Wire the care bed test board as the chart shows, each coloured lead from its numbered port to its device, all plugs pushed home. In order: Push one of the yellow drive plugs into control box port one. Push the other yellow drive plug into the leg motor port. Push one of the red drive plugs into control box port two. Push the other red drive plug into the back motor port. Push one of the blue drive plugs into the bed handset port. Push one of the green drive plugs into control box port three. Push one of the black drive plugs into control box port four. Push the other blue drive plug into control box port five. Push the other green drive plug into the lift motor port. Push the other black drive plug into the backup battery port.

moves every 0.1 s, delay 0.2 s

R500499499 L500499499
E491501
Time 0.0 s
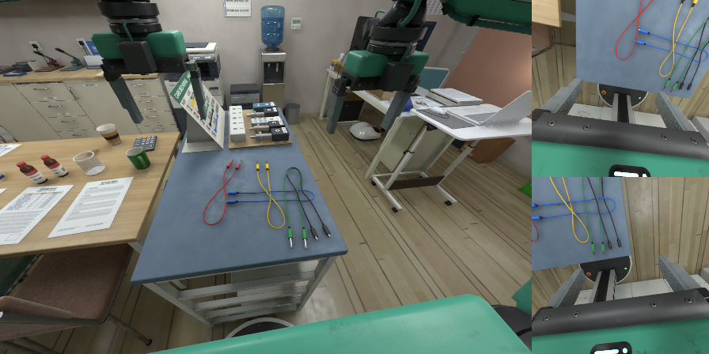C544 R548543333500600499599500514110e630502292 L455535333501600500599499514110e379495280 E492544

E467503
E435505
E402508
E378510
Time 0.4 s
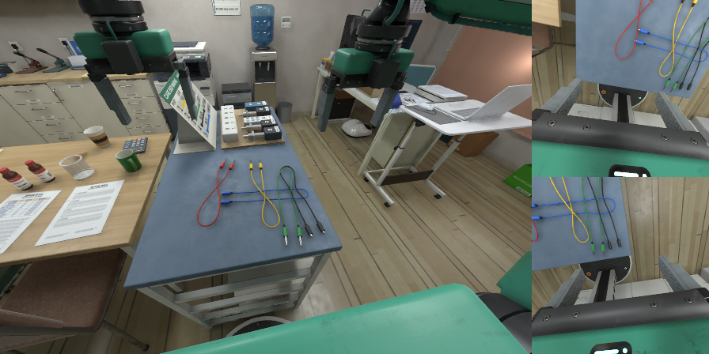C544 R540542337500600499598500521110e625502302 L447535329501600500598500522110e376495271 E488544

E367511
R500499498 E370511
E389509
E420507
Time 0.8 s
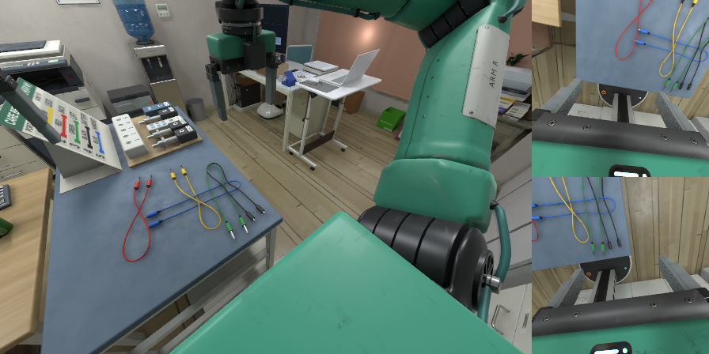C547 R475541342501600499570500572110e565501360 L401534284501600500569500572110e374494197 E454547

hold
hold
hold
hold
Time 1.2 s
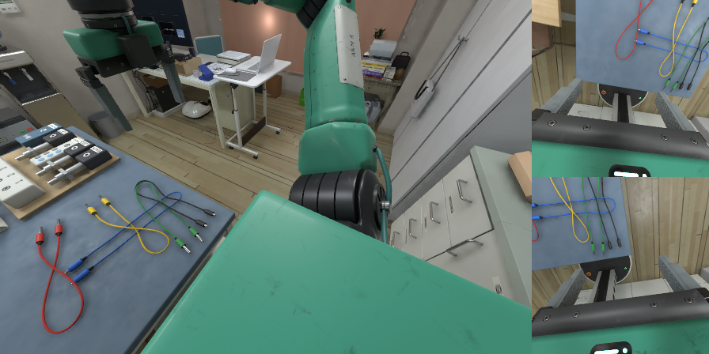C548 R447541331501600499548500588110e529500372 L391534257501600500548500588110e388494165 E439548

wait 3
L501499498
R501496499e498497500 L501496498e499498501
R501491499e498492500 L501492499e499493501
R501487499e498487500 L501487499e499488501
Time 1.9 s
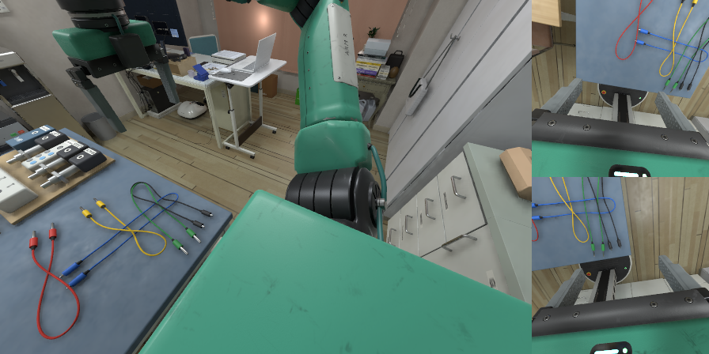C548 R445541331501600499547500588110e527500373 L391534255501600500547500588110e389494164 E438548

R501483499e498483500 L501483499e499484501
R501479499e498480500 L501479499e499481501
R501475499e498478500 L501476499e500479502
R500472498e497477499 L501472499e500478502
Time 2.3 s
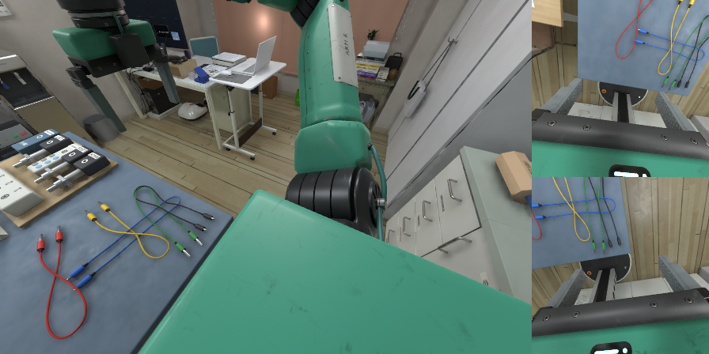C548 R445541331501600499547500588110e527501373 L391534255501600500547500588110e389495164 E438548

R500475498e497478499 L501475499e500479502
R501479499e498480500 L501479499e499481501
R501480499e499480500 L500480499e499481501
R501479499e498480500 L500479499e499480501
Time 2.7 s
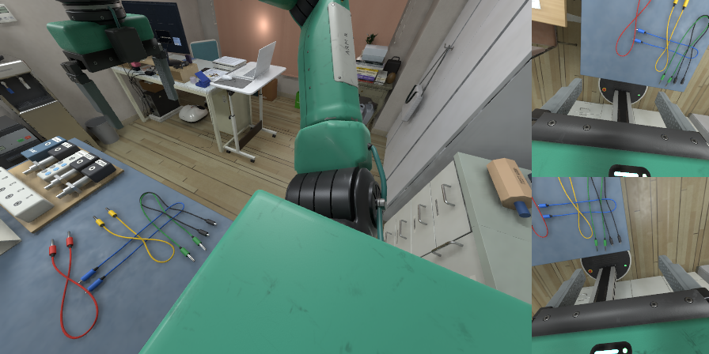C548 R445539331501600499547500588110e527500373 L391532255501600500547500588110e389493164 E438548

R501479499e498480500 L501480498e499480501
R501479499e498480500 L502479498e499480501
R501478499e498479500 L501478499e499480501
R501479499e498479500 L501479499e499480502
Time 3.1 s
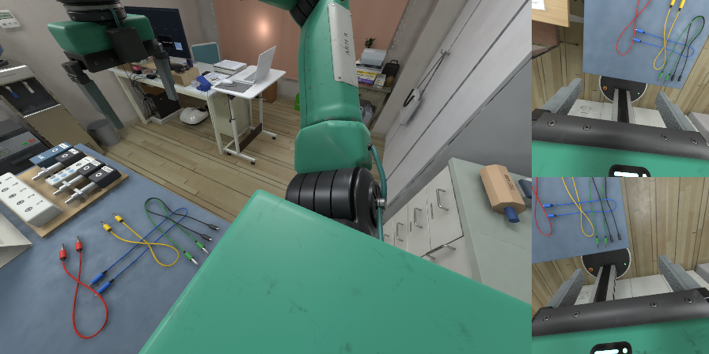C548 R445539331501600499547500588110e527500372 L391532255501600500547500588110e389493164 E438548

R501478499e498479500 L501479499e499480501
R501479499e498479500 L501479499e499480501
R501479498e498479500 L501478499e499480501
R501478498e498479500 L501478499e499480501
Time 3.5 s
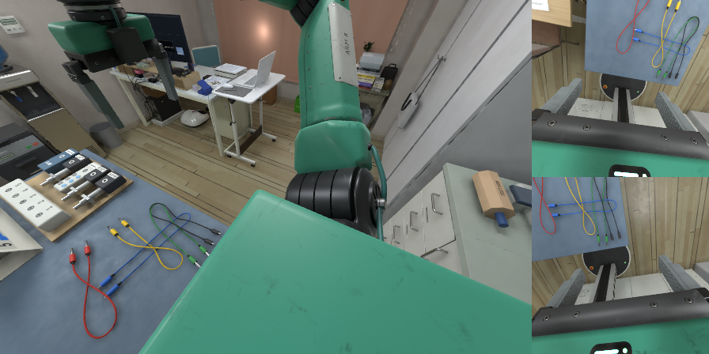C548 R445539331501600499547500588110e527500372 L391532255501600500547500588110e389493164 E438548

R501477499e498479500 L501478499e499480501
R501478499e498479500 L501478498e499480501
R501479499e498479500 L501479498e499480501
R501479499e498479500 L501480499e499480501
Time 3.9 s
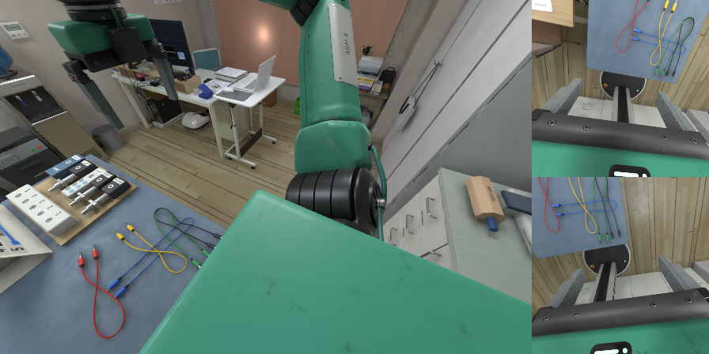C548 R445539331501600499547500588110e527500372 L391532255501600500547500588110e389493164 E438548

R501478499e498479500 L501479499e499480502
R501479498e497480500 L501479499e499480501
R501479498e497480500 L501478499e499480501
R500479499e498479500 L501478498e499480501
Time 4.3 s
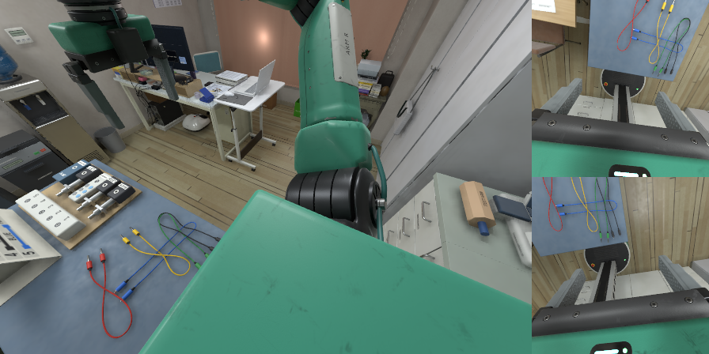C548 R446539331501600499547500588110e527501372 L391532255501600500547500588110e389494164 E438548

R501478499e498479500 L501479498e499480501
R501481498e498480500 L501482499e499481501
R501485498e498482501 L501485499e498483501
R501490499e498487501 L501489499e498488501
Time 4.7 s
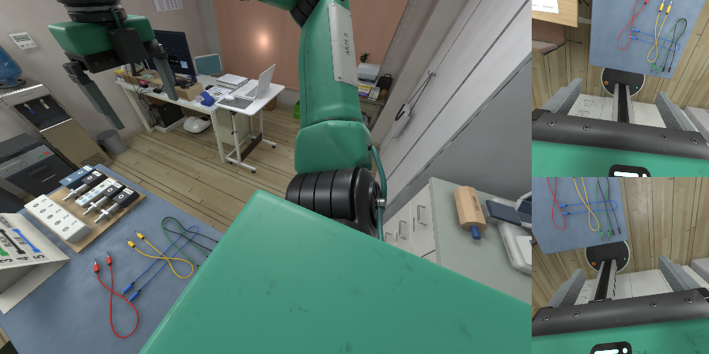C548 R445540331501600499547500588110e527500373 L391533255501600500547500588110e389493163 E438548

R501495499 Le499495501
hold
hold
hold
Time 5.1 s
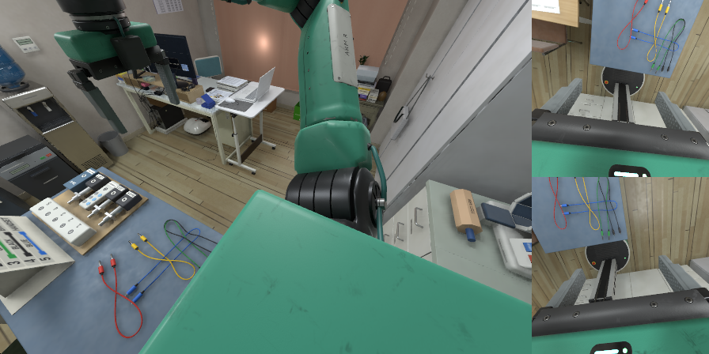C548 R445541331501600499547500588110e527500373 L391534255501600500547500588110e389493163 E438548

L501498498
R501498499
B500498500
B499492502
B497483504
B496475505
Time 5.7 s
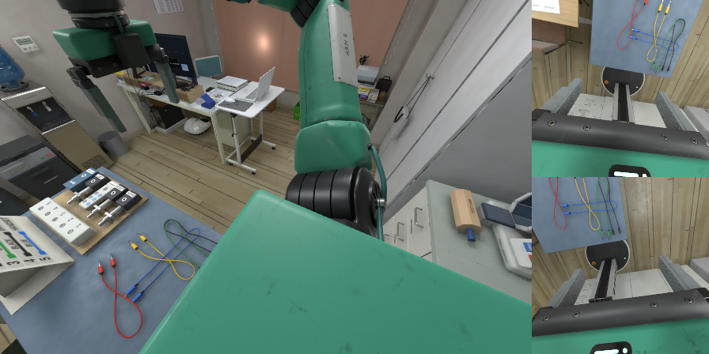C548 R445541331501600499547500588110e528500374 L391534255501600500547499588110e390493164 E438548

B496468507
B495460509
B493453510
B493448511
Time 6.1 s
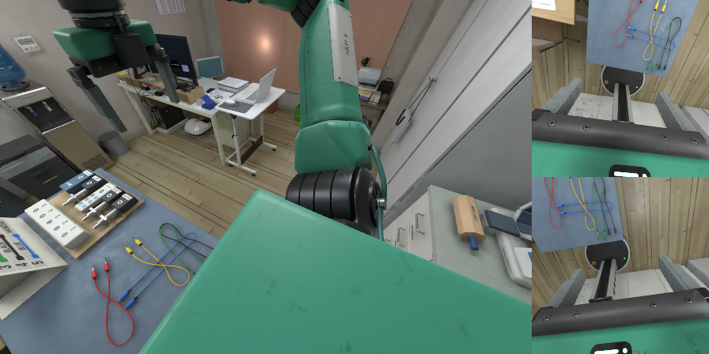C548 R446541331501600500547500588110e528500374 L391534255501600500547499588110e389493164 E438548

B493443512
B492438513
B491435514
B491433514
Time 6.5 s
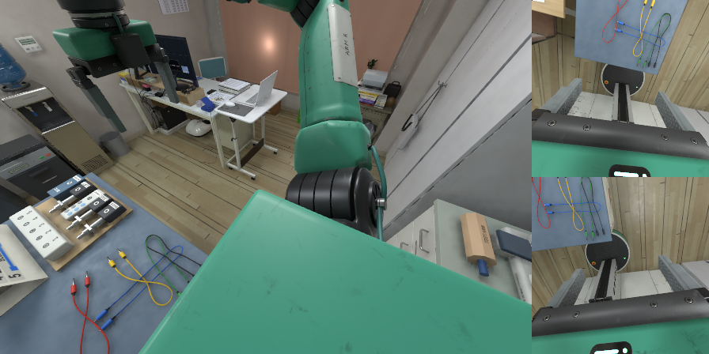C548 R445541331501600499547500588110e527500373 L391534255501600500547499588110e389493164 E438548

B491431514
B491430515
B491432515
B491434514
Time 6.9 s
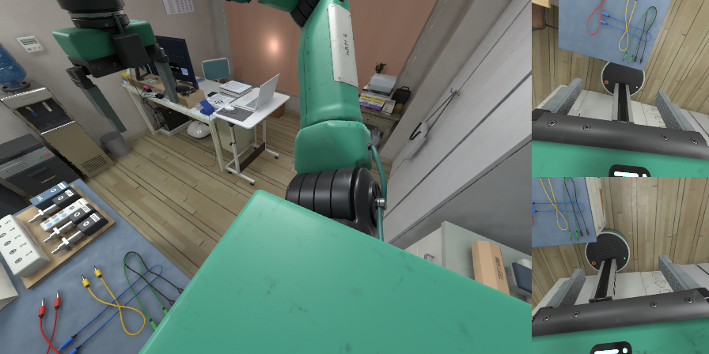C548 R445541331501600499547500588110e527500373 L391534255501600500547499588110e389493164 E438548

B492436513
B492440513
B492445512
B493450511
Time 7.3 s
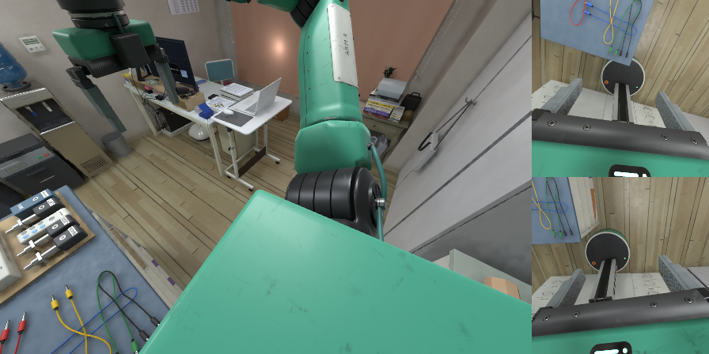C548 R445541331501600499547500588110e527500372 L391534255501600500547500588110e389493163 E438548

B494456509
B495463508
B496470506
B497478505
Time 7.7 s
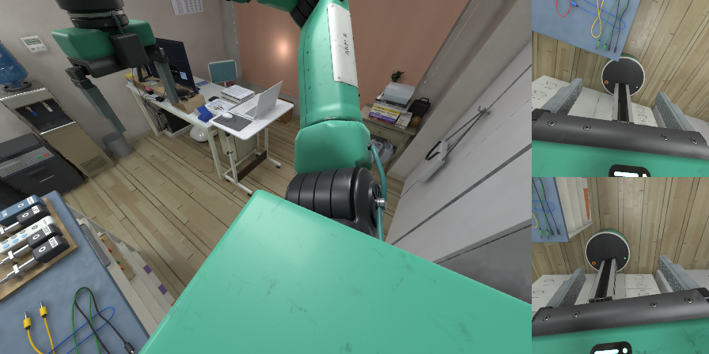C548 R445541331501600499547500588110e526500372 L391534255500600500547500588110e388493162 E438548

B498487503
B500495501
B502497502
B504495505
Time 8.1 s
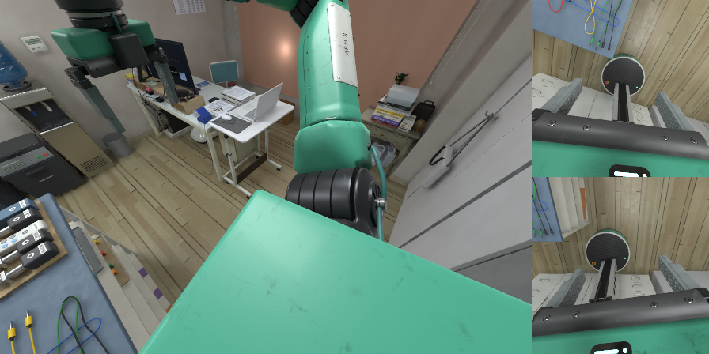C548 R445541330501600499547501588110e526500371 L390534255500600500547500588110e388494162 E438548

B508491509
B511487512
B514483516
B518480519
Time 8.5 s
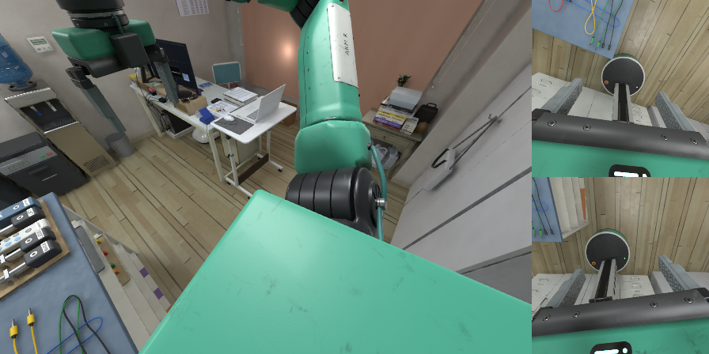C548 R445541331501600500547500588110e527500374 L391534255501600501547499588110e389494165 E438548

B521476523
B524473526
B527470529
B530467532
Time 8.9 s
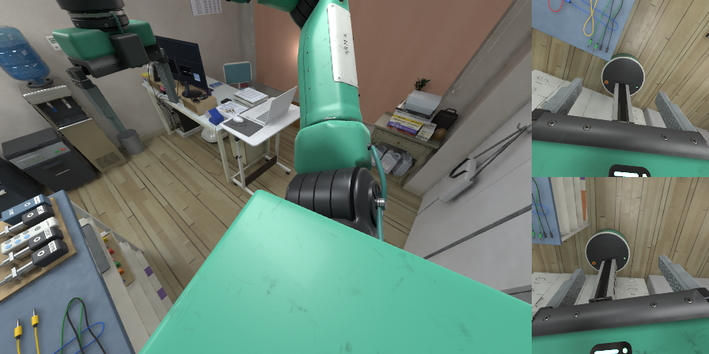C548 R445541331501600499547500588110e527500373 L391534255501600500547500588110e388494164 E438548

B533464535
B535461538
B537458541
B540456543
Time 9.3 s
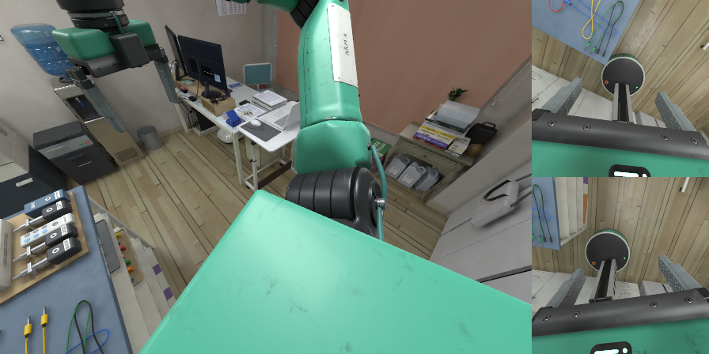C548 R445541331501600499547500588110e527500373 L391534255501600500547499588110e388494164 E438548

B542454544
B544452546
B545451549
B547449550
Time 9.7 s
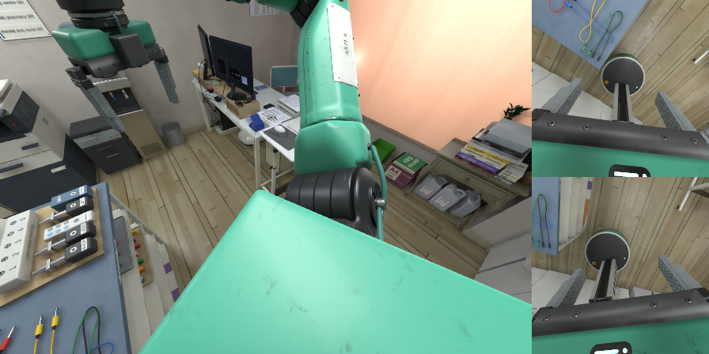C548 R445541331501600499547500588110e523500377 L391534255501600500547500588110e389493165 E438548

B548448551
B549447552
B550446553
B550445553
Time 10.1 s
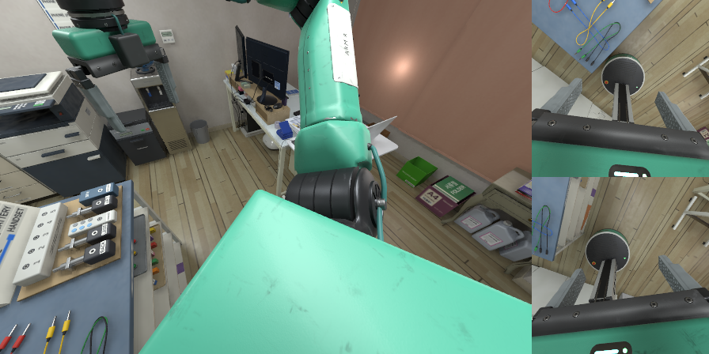C548 R445541331501600499547500588110e527500373 L391534255501600500547500588110e388493164 E438548

B550446553
B550446553
B550446553
B550446553
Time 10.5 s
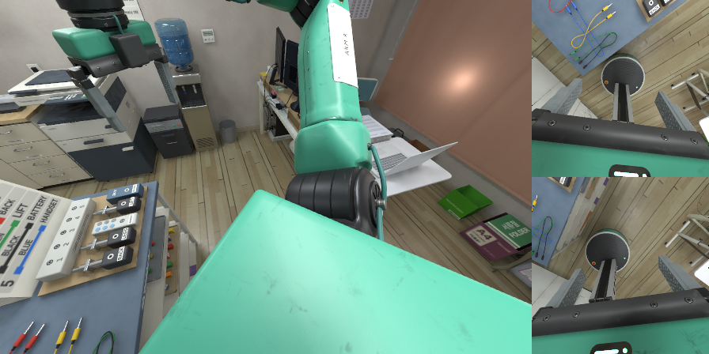C548 R445541331501600499547500588110e527500372 L391534255501600500547500588110e388493163 E438548

B549447552
B548448551
B547450550
B545451548
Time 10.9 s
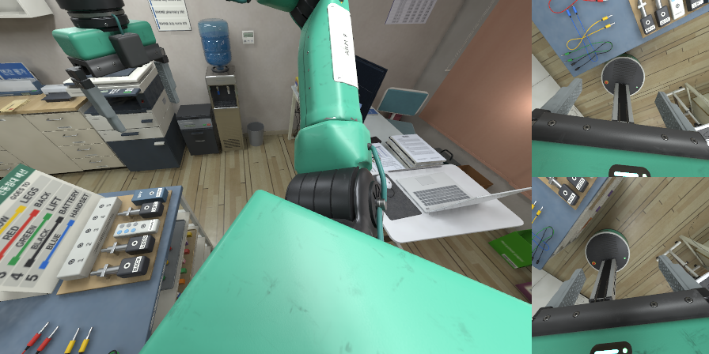C548 R445541331501600499547500588110e523500376 L391534255501600500547500588110e389493164 E438548

B543453546
B541455544
B540456542
B537459540
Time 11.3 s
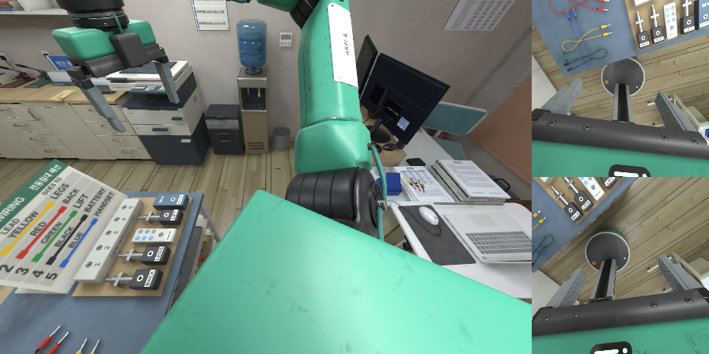C548 R445541331501600499547500588110e527500372 L391534255501600500547500588110e389493163 E438548

B535462538
B532464535
B529467532
B526470529
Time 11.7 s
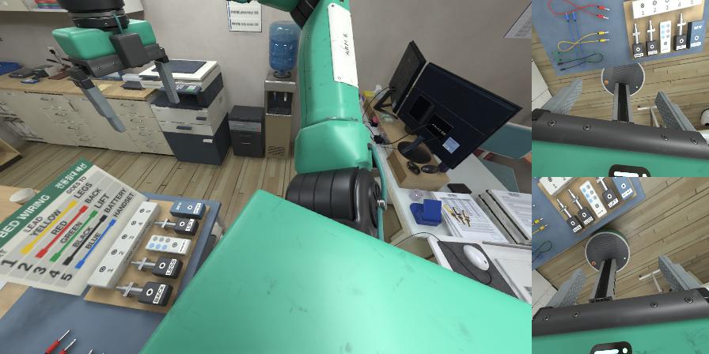C548 R445541331501600499547500588110e527500372 L391534255501600500547500588110e389493163 E438548

B524474525
B520477522
B517480519
B514484515
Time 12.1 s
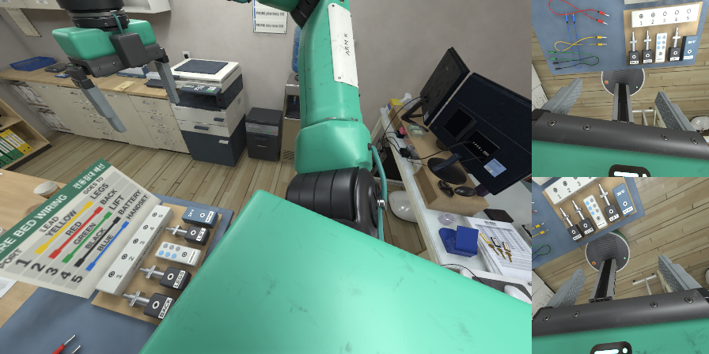C548 R446541331501600499547500588110e526500374 L391534255501600500547500588110e389493163 E438548

B511488511
B507491508
B504495505
hold
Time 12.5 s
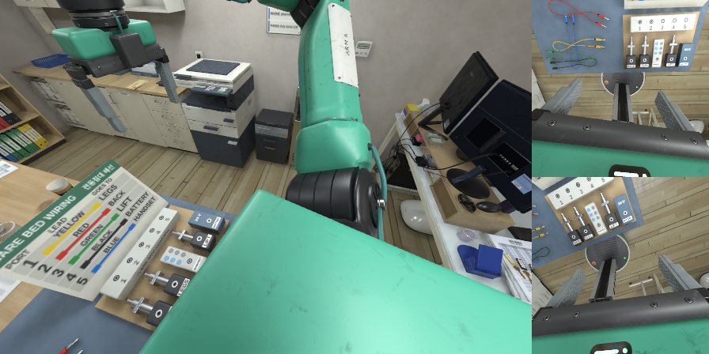C548 R446541331501600499547500588110e527500372 L391534255501600500547500588110e389493162 E438548

hold
hold
hold
hold
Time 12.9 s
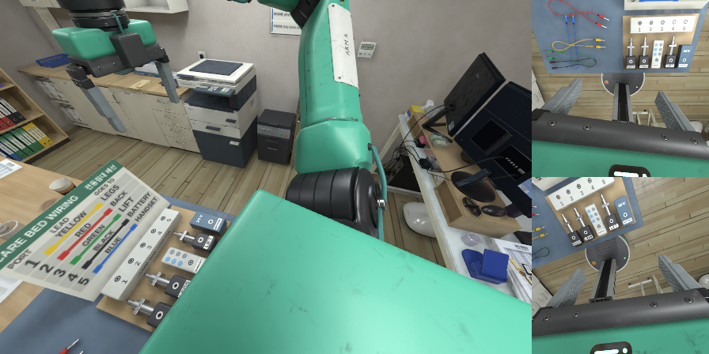C548 R446541331501600499547500588110e527500372 L391534255501600500547500588110e389493163 E438548

hold
hold
hold
hold
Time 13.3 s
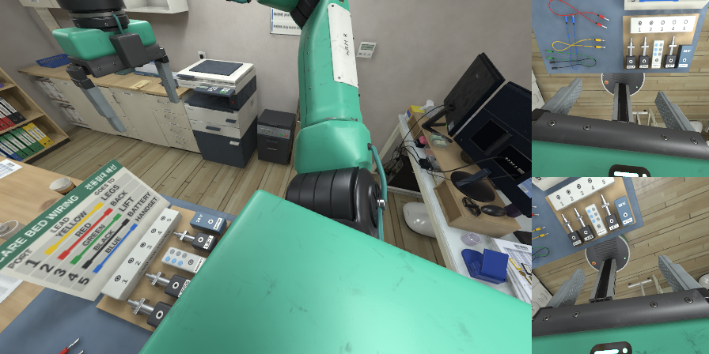C548 R445541331501600499547500588110e527500373 L391534255501600500547500588110e389493163 E438548

E504500
E522501
E549502
E581504
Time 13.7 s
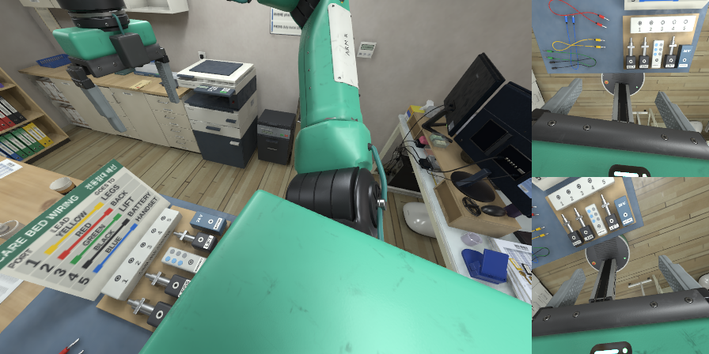C548 R446541331501600499548500588110e529500372 L391534256501600500548500588110e388493165 E439548

E610505
E634506
E650507
E658507
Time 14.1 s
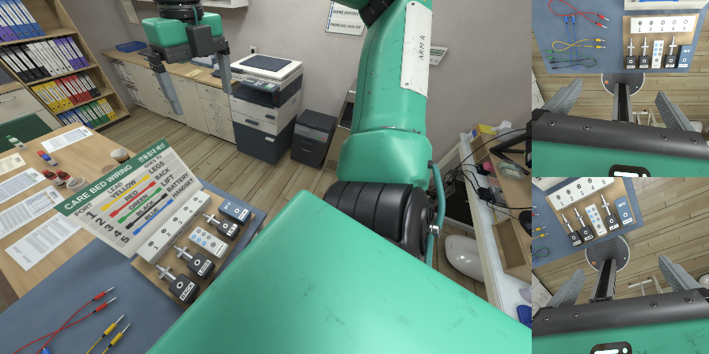C549 R477541343501600499571500571110e567500359 L402534286501600500571500571110e374493199 E455549

E656507
E645507
E626506
E600505
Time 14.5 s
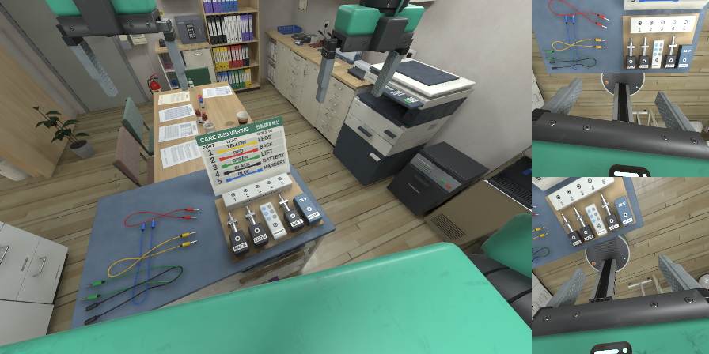C551 R559540330500600499600500503110e636499280 L466533339500600500600500504110e385493295 E498551

E568503
hold
hold
hold
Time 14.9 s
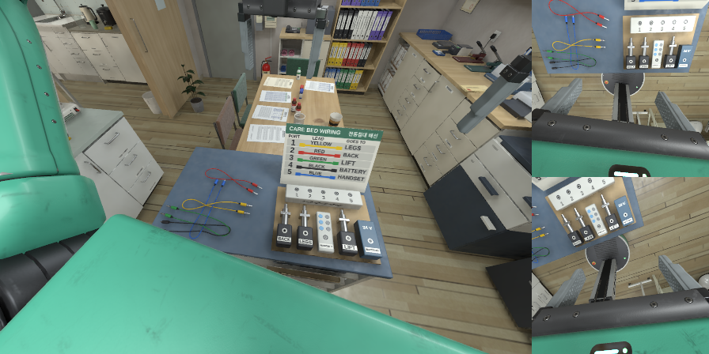C552 R592540300499600499593500464110e644499224 L510533344500600499593500464110e419492335 E521552

hold
hold
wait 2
L497509500499494501460
L496521500498487503460
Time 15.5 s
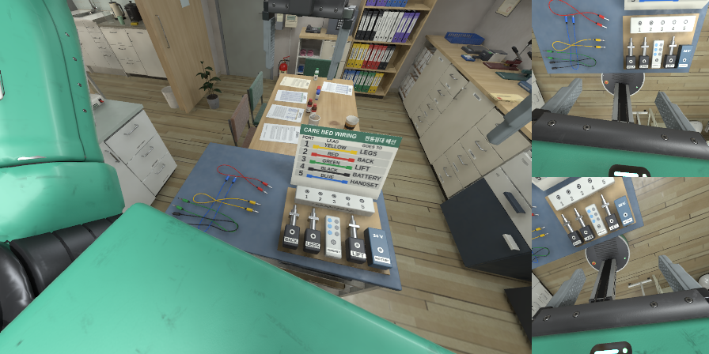C552 R595540295499600499591500459110e643499216 L516533344500600499591500459110e424492339 E524552

L494531499496481504460
L494539497494476505462e501508506
L493547492491471506500e502510507
L494551486488467507500e503513510
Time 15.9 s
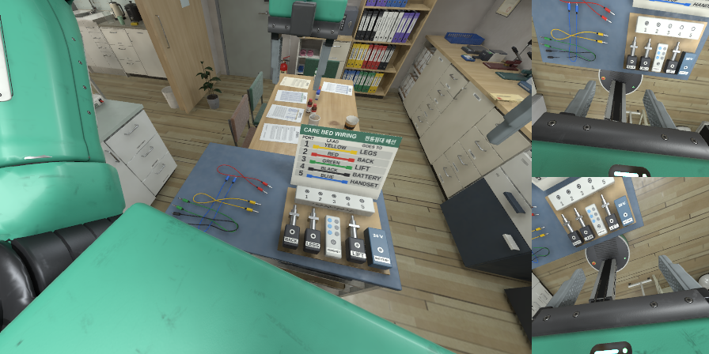C552 R595540295499600499591500459110e643499216 L515541344497600496597502476064e424494341 E524552

L497545483487467507500e503514511
L500538480486470506500e504514510
L503533476484470507500e504515510
L506529473481469508500e505517511
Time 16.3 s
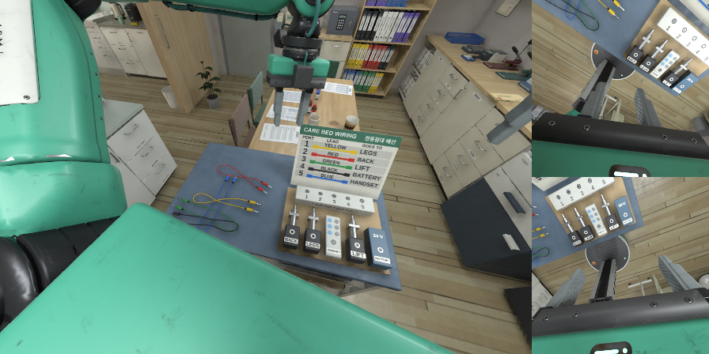C552 R595540295499600499591500459110e643499216 L513562339493597476597513522044e425499344 E524552

L510524472479468508500e505519512
L513518473478469509500e504520512
L517511475476469509500e504520511
L520505478476470509500e503522511
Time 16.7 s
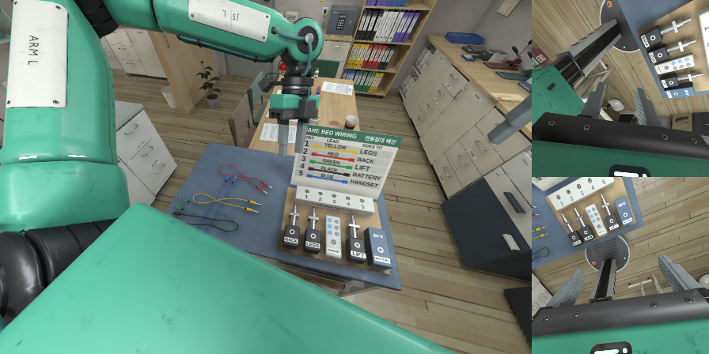C552 R595539294499600499591500459110e643499216 L517575328499586448575535556044e427505348 E524552

L522500483476472508500e502519509
L523496488477475507500e501519508
L526492493476474508500e501522509
L529489498474473509500e500521508
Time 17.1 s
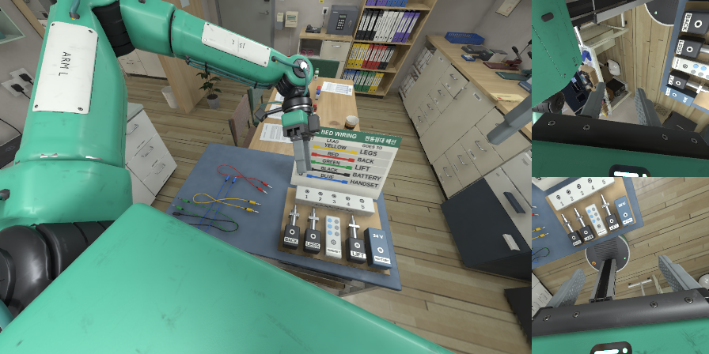C552 R595540294499600499591500459110e643499216 L525578319517563424539566564044e428513352 E524552

L531487505472473509500e499523508
L531486511472473508500e498523507
L528487515475475507500
L525488519476477507500
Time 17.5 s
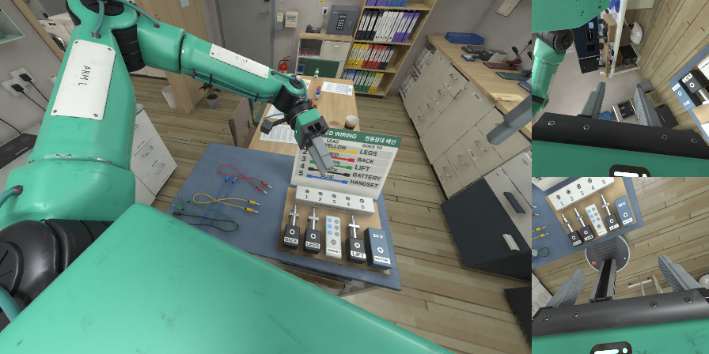C552 R595540294499600499591500459110e643499216 L538574319542535417506591542044e428522356 E524552

L524488525474476508500
L524489532472475509500
L521491537472475509500e493518502
L516493538472476508500e491516501
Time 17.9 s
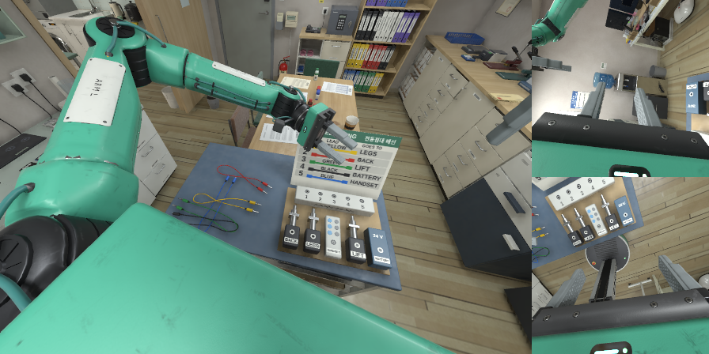C552 R595540294499600499591500459110e643499216 L550570327568511428485599502044e426531358 E524552

L510496538472476508500
L505498538473477509500
L498500537473478510500
L493503536472479510500
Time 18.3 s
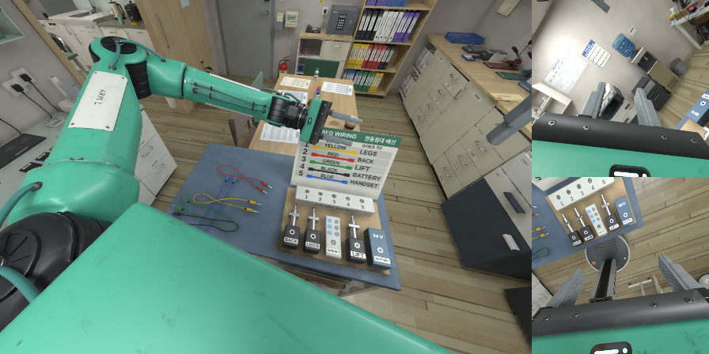C552 R595540294499600499591500459110e643499216 L558567346591496459481583448044e419540358 E524552

L486507533470479510500e478512494
L480510529468480511500e475511492
L474512524468482512500e473512490
L471516518468484512500e472513489
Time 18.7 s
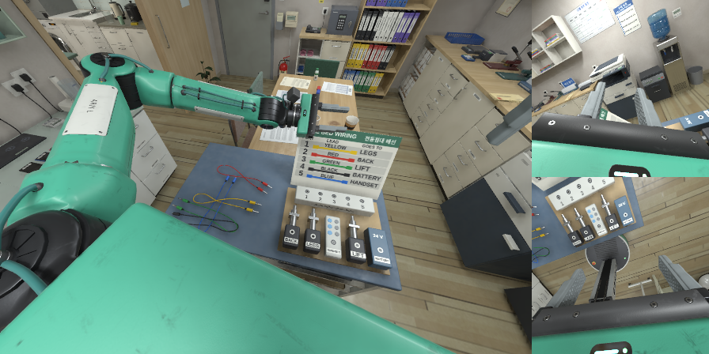C552 R595540294499600499591500459110e643499216 L555569360599499487490555417044e412544356 E524552

L469520513467485511500e471521487
L468523509467486510500e472530485
L469525505468487509500e476525486
L471525503469487508500e481511488
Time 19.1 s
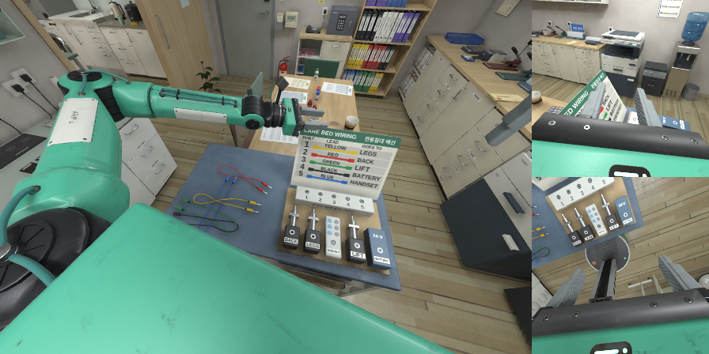C552 R595540294499600499591500459110e643499216 L542578370598519510510501401044e396555349 E524552

L471530501467487507500e484506489
L471533500465486507500e486502490
L472533499466486507500
L473532498467486506500
